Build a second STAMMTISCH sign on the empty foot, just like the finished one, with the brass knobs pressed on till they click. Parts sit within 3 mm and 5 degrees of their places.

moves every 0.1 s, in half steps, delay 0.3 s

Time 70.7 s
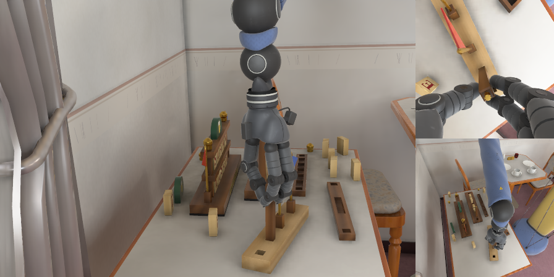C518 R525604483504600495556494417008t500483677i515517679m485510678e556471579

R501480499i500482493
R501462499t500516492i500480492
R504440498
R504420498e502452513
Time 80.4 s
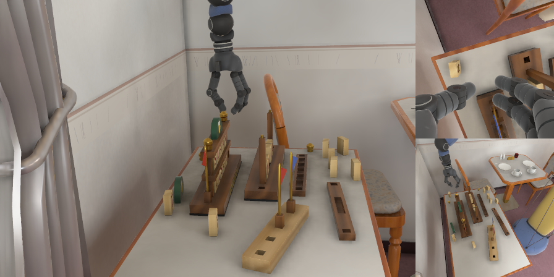C518 R511599644506600497587493451027t500475676i515525678m485524677e601457654

R485540511502496504500e477544471
R497520503
hold
hold
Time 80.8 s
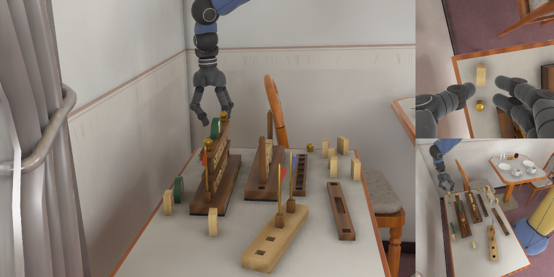C518 R499612652504600498592496461027t500475676i515525678m485524677e591468644

hold
hold
R504508501
R506520503
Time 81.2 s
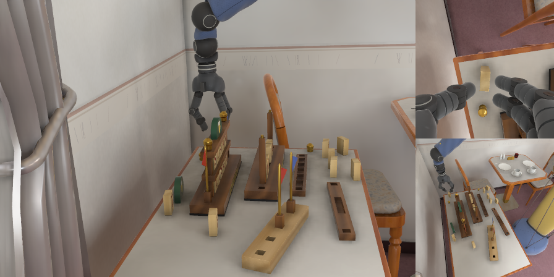C518 R498614652502600499592497461027t500475676i515525678m485524677e591470643

R506530503
R504532501
R503526500501500501500
R503518497
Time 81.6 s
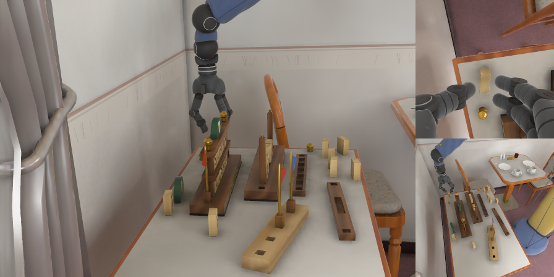C518 R498617653502600499592497461027t500475676i515525678m485524677e590471642

R503506497
hold
hold
hold
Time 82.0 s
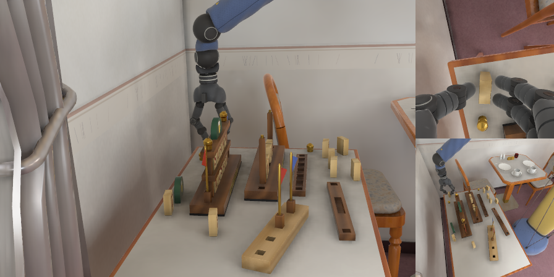C518 R498624653502600499592497461027t500475676i515525678m485524677e589476640

Rt500503500i500496500m500497500
Rt500504500
Ri500495500m500496500
Rt500504500i500495500m500496500
Rt500504500i500496500
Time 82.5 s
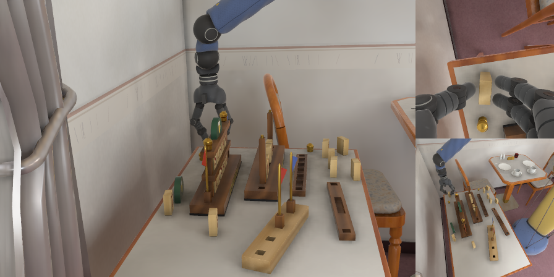C518 R498624653502600499592498461026t500475676i515524678m485523678e589476640

Rt500504500i500495500m500496500
Rt500499500i500500501m500500501
Rt500505498i500496498m500497499
Rt500511496i500492497m500493497
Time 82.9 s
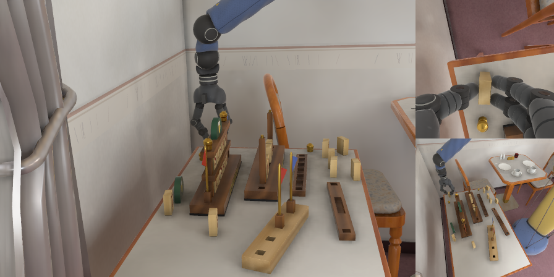C518 R498624653502600499592498461017t500480676i515518678m485519678e589476640

Rt500515494i500488495m500489495
R504494498i500489496
R504478498t500514494i500488495m500489496
R503458500i500488496
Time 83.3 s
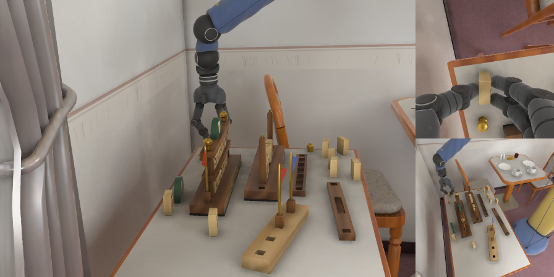C518 R498624653502600499592498461014t500481676i515517678m485518678e589476640

R503430497
R506408497
R504394498
R507394495e508448512
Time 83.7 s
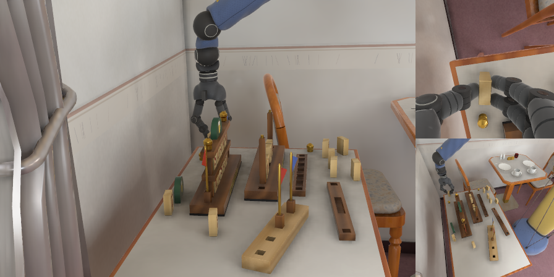C518 R498620653502600499592498461013t500482676i515517678m485517677e590473642

R513398482499498499500
R521402468499496499500
R535418450501496499500
R545436433501494499500
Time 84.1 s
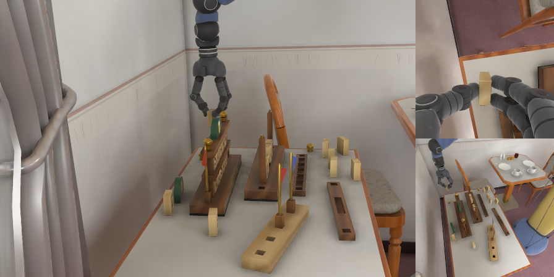C518 R499599653501600499592499461013t500482676i515517678m485517677e596461649

R554458420500492497500
R557476414499492499500e519488515
R558492412499492499500
R558498410499490499500
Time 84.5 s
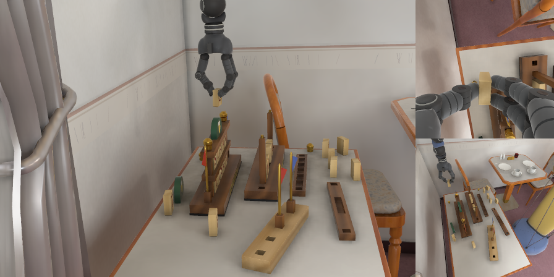C518 R505582643501600500593499464013t500482676i515517678m485517677e604451656

R560508411500490497500
R560512411499492499500
R558520412499492499500e496508496
R554530417499492499500e488508492
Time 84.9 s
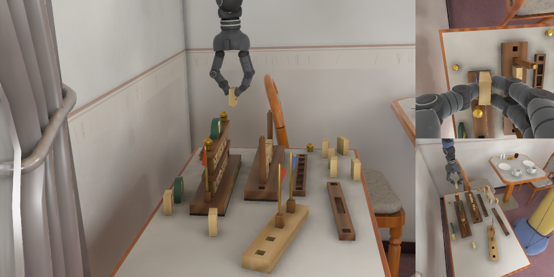C518 R517579624501600500596499471013t500482676i515517678m485517677e609449660

R549546423499492499500e481518488
R544562434499494499500
R535580450499494499500
R524588465
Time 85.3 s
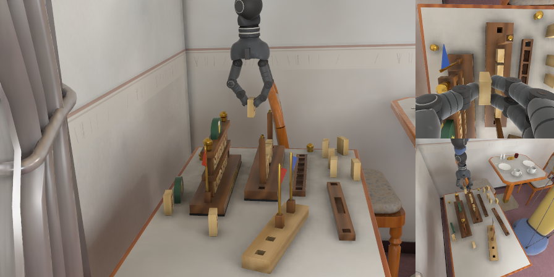C518 R530584605501600500597499477013t500482676i515517678m485517677e609451660

R513582482
R507570493e479532484
R504548498
R501526499
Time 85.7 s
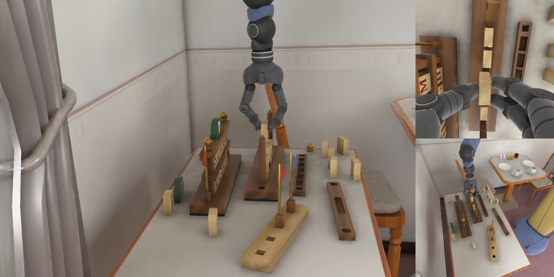C518 R536599595502600500598498481013t500482676i515517678m485517677e603458655

R503508497
R503502497
hold
hold
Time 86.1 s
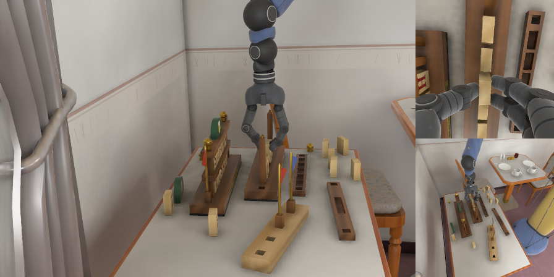C518 R537613594502600500598498480013t500482676i515517678m485517677e600463653

hold
R501500499499502499500
R501506499498504496500e496524496
R501508499e500528497
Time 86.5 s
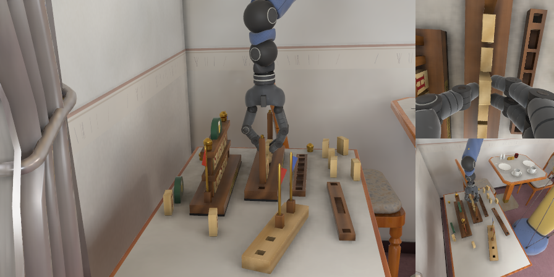C518 R537614594502600500598498481013t500482676i515517678m485517677e600463653

R501508499e504526501
R501506499e497512497
R504510498e496514496
R501504499
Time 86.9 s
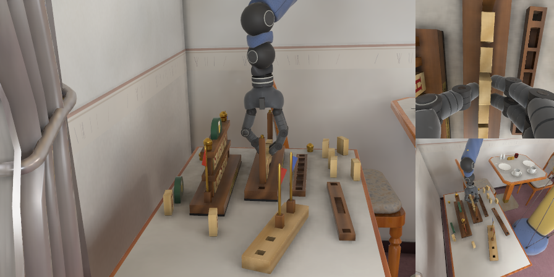C518 R537616594504600499598495479013t500482676i515517678m485517677e600466653

R501506499
R504510498
R501508499
hold
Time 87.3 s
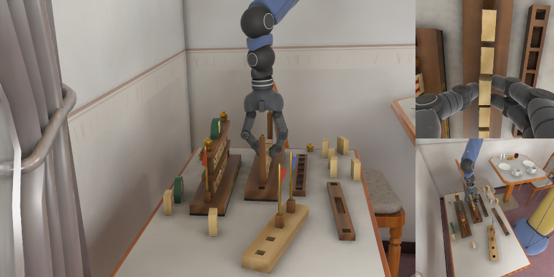C518 R537618594504600499598496479013t500482676i515517678m485517677e600468652

R503496500
hold
R501498499
hold
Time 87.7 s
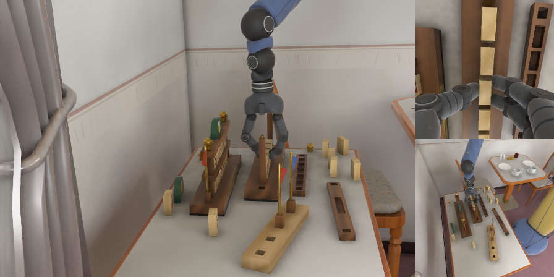C518 R537619593504600499598496479013t500482676i515517678m485518677e600469652

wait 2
Rt500510496i500490496m500491497
Rt500504499i500496499m500497499
Rt500499500i500501500m500501500
Rt500498500i500502500m500502500
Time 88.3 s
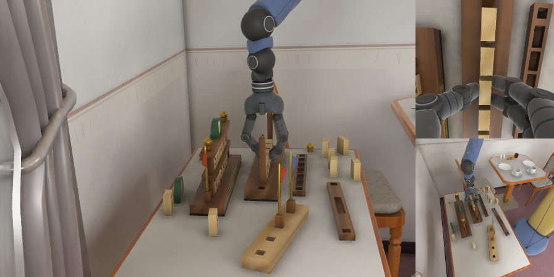C518 R537619594504600499598496479013t500482676i515517678m485518677e600469652

Rt500497500i500503500m500503500
Rt500496500i500504500m500504500
Rt500489500i500512500m500511500
Rt500487500i500513500m500512500
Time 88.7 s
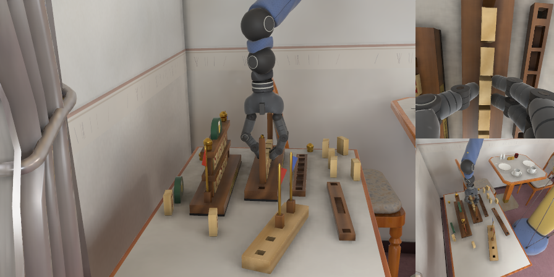C518 R537619594504600499598496479016t500480676i515519678m485519678e600469652

hold
hold
R501494499
R501482499
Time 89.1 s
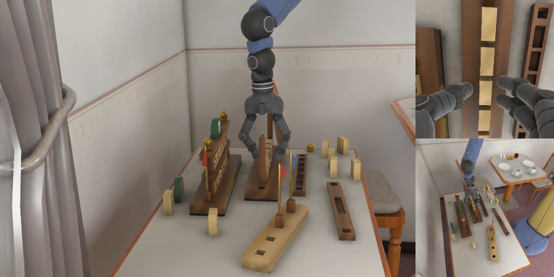C518 R537619594504600499598496479039t500468676i515530678m485530678e600469652

R504468498
R511458497
R520452493t500500501
R534458490
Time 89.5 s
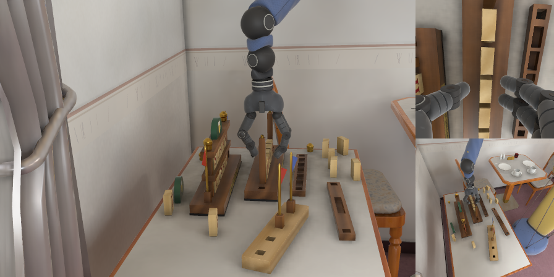C518 R537617594504600499598496479045t500465676i515533678m485533678e600468652

R553472486
R569488481
R576500480500498500500e526502519
R570512483e519504515
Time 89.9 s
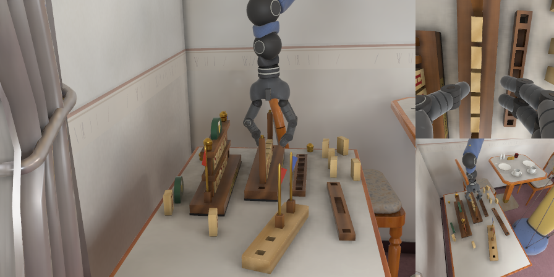C518 R543609592504600499598496479045t500465677i515533678m485533678e605465656

R559520486
R538524488500500500500
R514518494
R506514497
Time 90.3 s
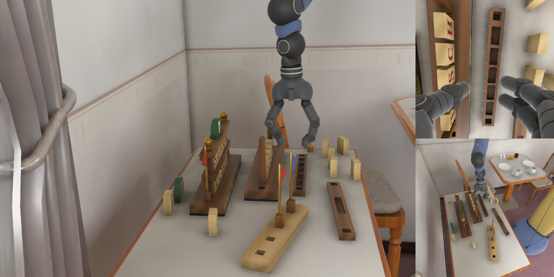C518 R557610589503600499598497480045t500465677i515533678m485533678e610465660

R503502497
hold
hold
R501510499e491500492
